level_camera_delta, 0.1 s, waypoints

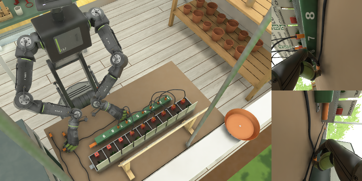R -382 1395 453, -64 61 -46, 57 -2 -82, 11, tips 14 28 125, 15 65 126, 6 44 74, -10 40 66, -21 39 59. L -32 1395 694, 67 61 43, -54 1 84, 10, tips 14 -29 124, 15 -65 125, 7 -43 74, -10 -40 66, -22 -39 60. Base. Camera 2206, 2 85 53, 100 -3 0

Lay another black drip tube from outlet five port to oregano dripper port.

R498504500500500500493t502506500i501494500m500500500r500500500l500500500 L502504500500502500490t503482494i502516495m500500497r500500498l501500498 B500500500
